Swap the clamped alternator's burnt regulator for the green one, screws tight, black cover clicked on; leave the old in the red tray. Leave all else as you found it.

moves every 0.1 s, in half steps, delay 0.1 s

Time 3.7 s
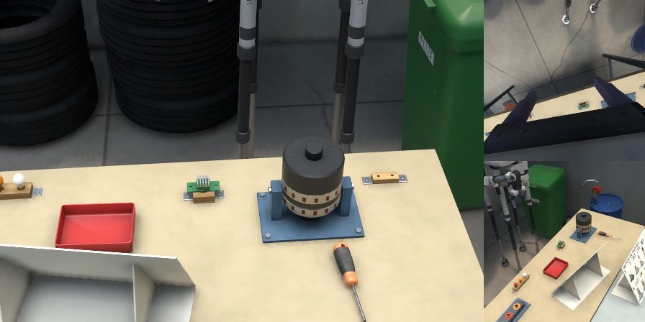C541 R466734657500600501600500496110e462708741

hold
B503498501
B510493503
B520486505
B530479508
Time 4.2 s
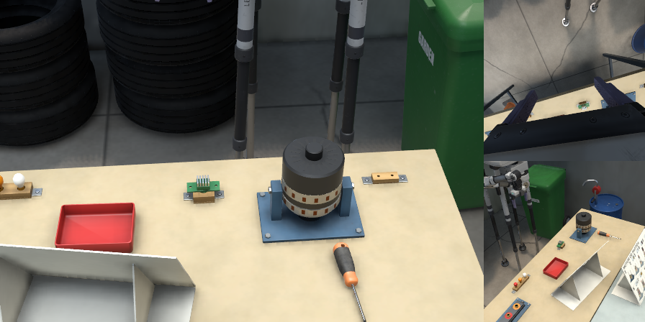C541 R466734654500600500600500497110e461708740

B539472510
B545467512
B550464513
B554462514
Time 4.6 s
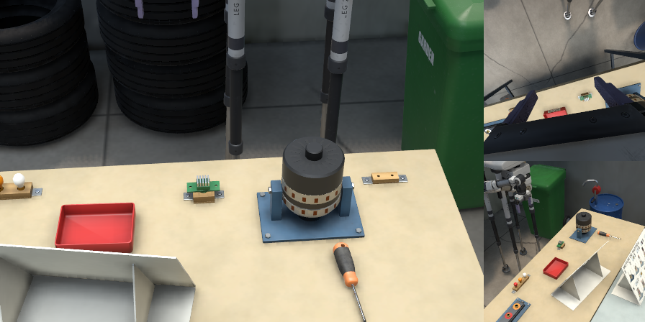C541 R457734635500600501600500500110e451708723

B556461515
B555462515
B551464514
B546467512
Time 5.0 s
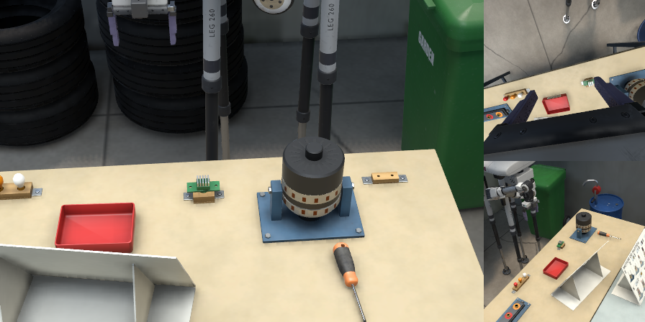C541 R446734608500600501600500504110e437708696

B540472510
B532478509
B523484506
B513491504
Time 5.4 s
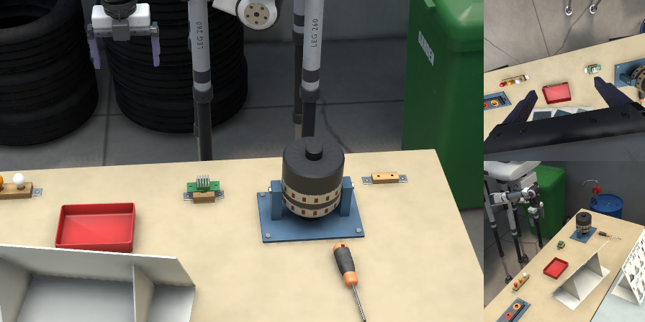C541 R440734590500600501600500507110e427708676

hold
hold
hold
hold
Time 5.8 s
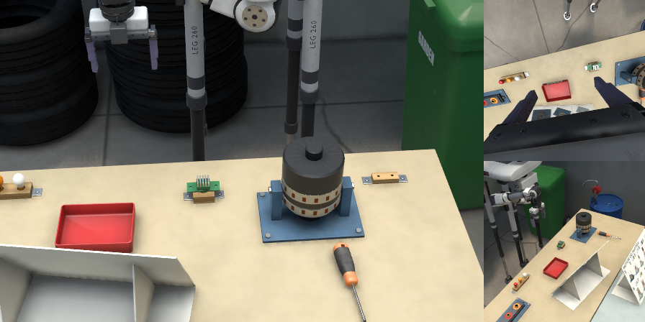C541 R440734588500600501600500508110e426708672

hold
hold
hold
E498507
E492528
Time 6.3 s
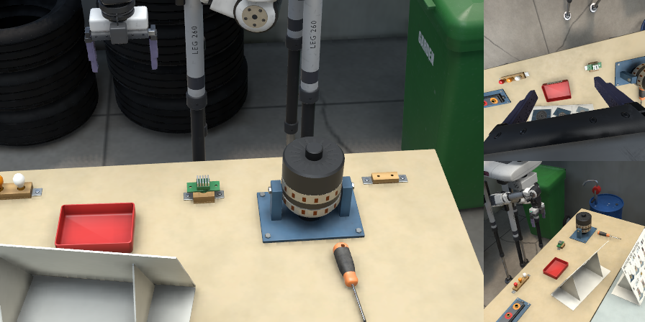C541 R439734588500600501600500508110e426708672

E484556
E478577
E478577
E485555
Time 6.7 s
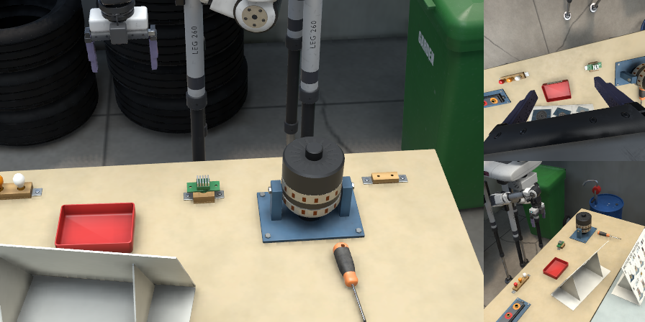C541 R439734588500600501600500508110e426708672

hold
hold
hold
hold
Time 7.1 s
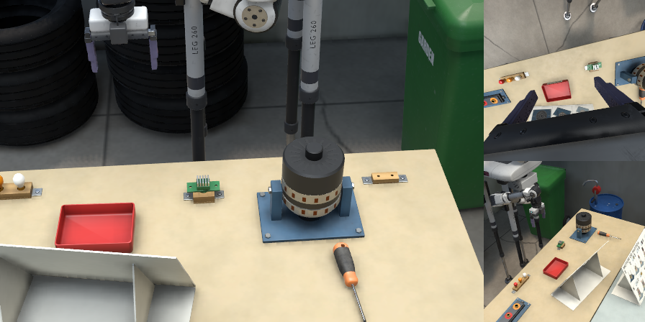C541 R439734588500600501600500508110e426708672

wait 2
R528504492500474500460
R559508483500446500460e501494478
R591512476500420500460e504488464
R608514472500404500460e501498443
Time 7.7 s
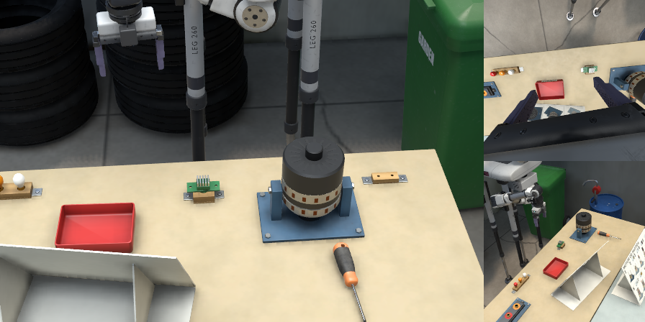C541 R445735586500600501597500526100e425708669

R618516468500394500500e495520418
R619518466500392500500e503508415
R621518466500392500500e515494415
R620516468500392500500e519502404
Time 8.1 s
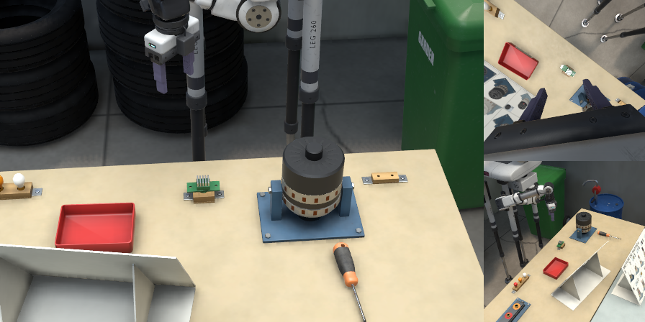C541 R469738580500600501554500584066e426709655

R622516469500392500500e521520390
R621518466500392498500e531526383
R621518466500390498500e544500398
R621516466498390498500e554494403
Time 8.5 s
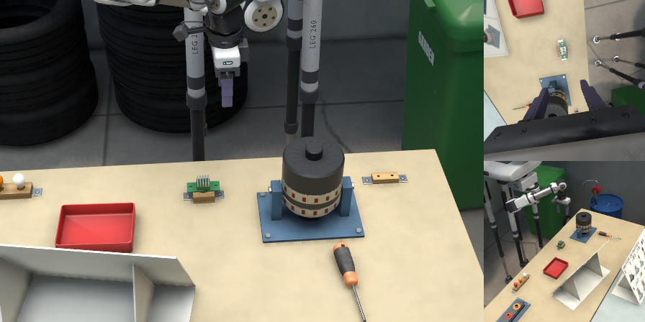C541 R495742574499600501478499598060e431711632

R620514468498392500500e563508397
R621516466498392500500e572522392
R617516466500396500500e576518403
R608514470500404498500e574496427
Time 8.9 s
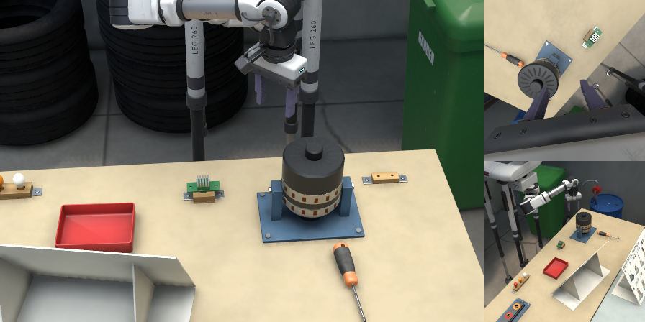C541 R520745567499600500415499552060e444712610

R586512479498422498500e561494449
R559508485498444498500e544500464
R530504491498472500500e523506479
hold
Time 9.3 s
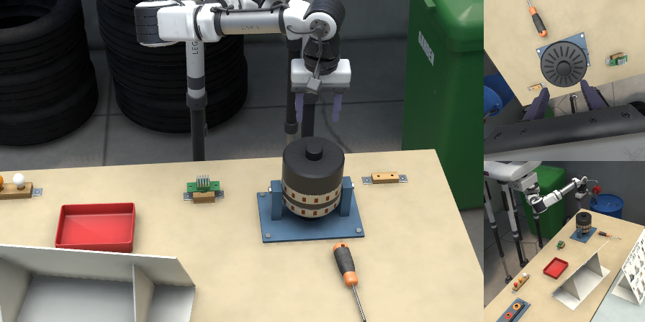C541 R539748563500600500400500497060e458712598

hold
hold
R500500498
hold
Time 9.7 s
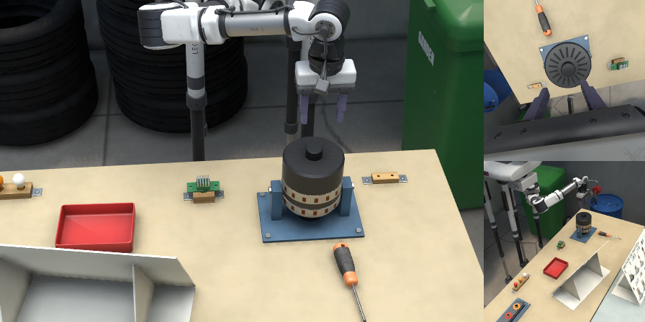C541 R540748562500600500400500494060e459713597

hold
hold
R491526491500498500500
R485550479
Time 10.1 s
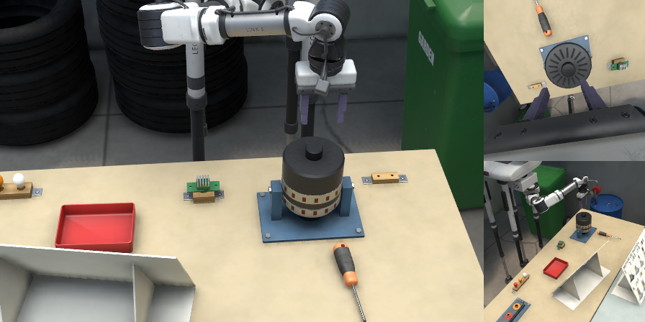C541 R540748562500600500400500494060e459713597

R485558477e486532498
R488552484e488524500
R493546493e490522500
R498542498e492522499
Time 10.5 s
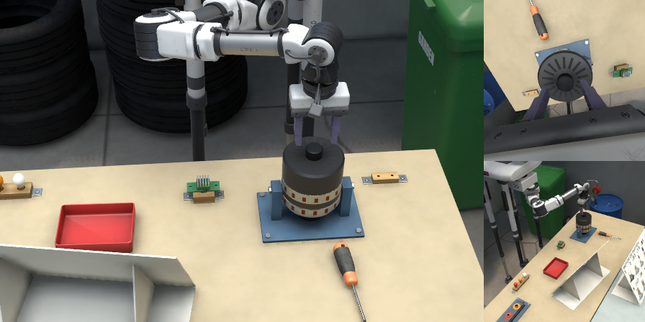C541 R537760558500600500400500493060e457719596

R500540498e492522499
R500536500e494518499
R500522500e494512501
Re498500502
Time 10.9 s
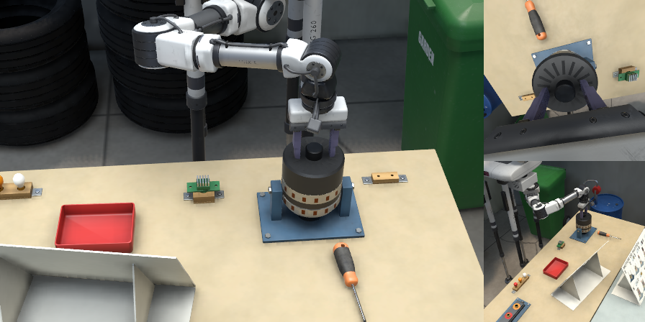C541 R537768558500600500400500493060e455723596

R500504500500500498460
R500504500500500498460
R500504500500500500460
hold
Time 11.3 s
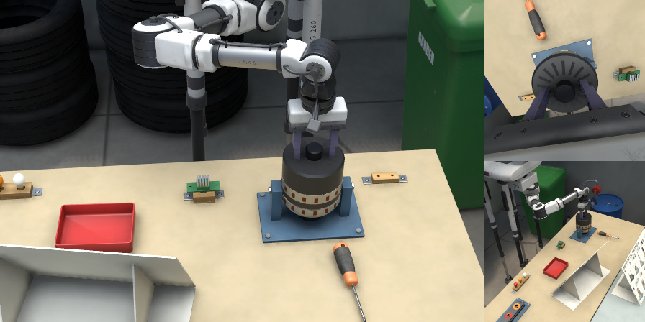C541 R537767558500600500400500493060e455723596

hold
R502504498500500498460
R500504498500500498463
hold
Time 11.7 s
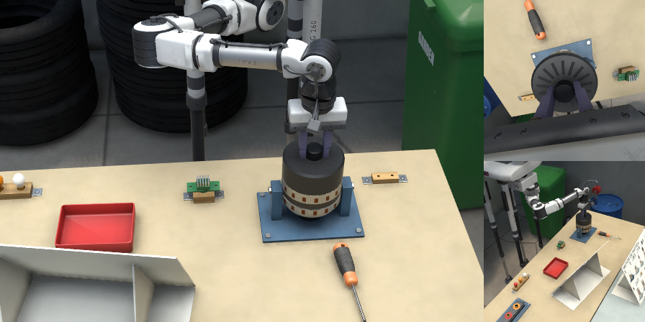C541 R537768558499600500400499493035e455723596

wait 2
R502498498
R502490498
R502484498
R500482500
R500482500
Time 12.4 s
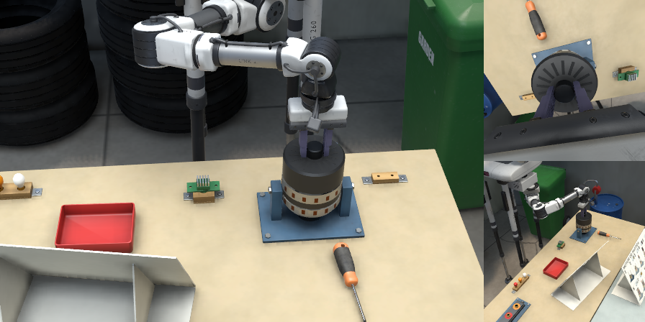C541 R537766558500600500400500493035e455723596

R500482500
R500478500
R500476500
R500484500
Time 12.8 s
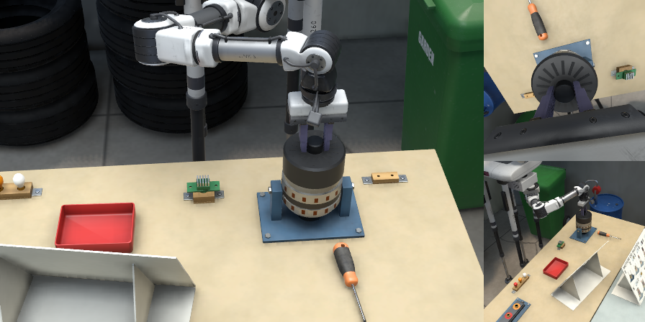C541 R537762558500600500400500493035e456721596

hold
hold
R502474500e504482503
R508454499e514470500
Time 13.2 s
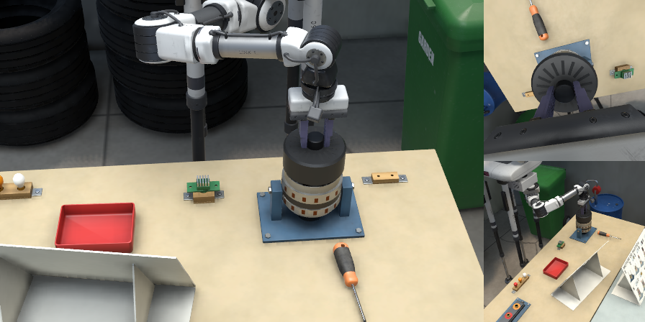C541 R537760558500600500400500493035e456720596

R535456495e535470485
R566476490e560480467
R599490485e584484455
R618498482e601488451
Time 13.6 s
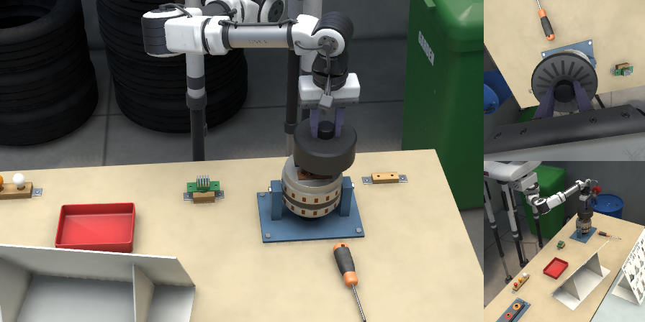C541 R544752557500600500400500493035e463715593

R624504481e608492454
R619512480500500500500e607498462
R604534482e592512470
R587558485e573526475
